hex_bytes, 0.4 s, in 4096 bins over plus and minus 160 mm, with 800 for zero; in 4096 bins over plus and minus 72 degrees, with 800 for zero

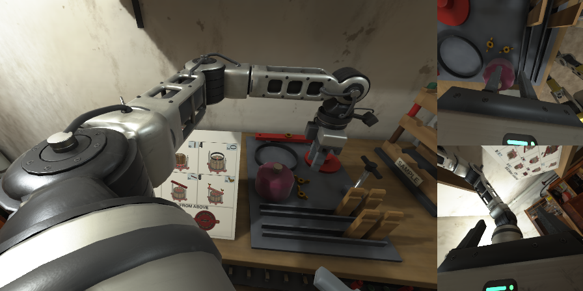R 75 251 34, -73 -11 68, -41 86 -30, 110. L 260 340 367, 0 100 0, -25 0 -97, 36. Base. Head 57 38. Camera 525, 0 61 79, 100 0 0

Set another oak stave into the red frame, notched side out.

800800800800800800000C57B508877F97F7750AC2800800800800800
